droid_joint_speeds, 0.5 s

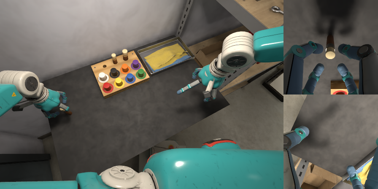R joints 137 26 -115 101 138 -54 55, 370 1 171, 1 0 -100, 95 30 1, 92, tips 0 -53 123, 96 0 108, 0 52 123, -96 0 109. L joints 21 123 -46 111 -64 57 73, 293 574 95, 1 -1 -100, 30 95 -1, 38, tips 0 26 123, 26 0 123, 0 -26 123, -26 0 123. Torso joints 398. Base. Camera 122 248 642, 41 -3 -91, 2 -100 4

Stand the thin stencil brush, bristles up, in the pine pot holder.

[0.00, 0.00, 0.00, 0.00, 0.00, 0.00, 0.00, 0.27, 0.000, 0.000, 0.000, 0.000, 0.000, 0.000, 0.000, 0.000, 0.000, 0.000, 0.000, 0.000, -0.04, -0.08, 0.00, -0.01, -0.08, -0.03, 0.04, 0.69, 0.000, 0.000, 0.000, 0.000, 0.000, 0.000, 0.000, 0.000, 0.000, 0.000, 0.000, 0.000, 0.000, 0.000, 0.000, 0.000]
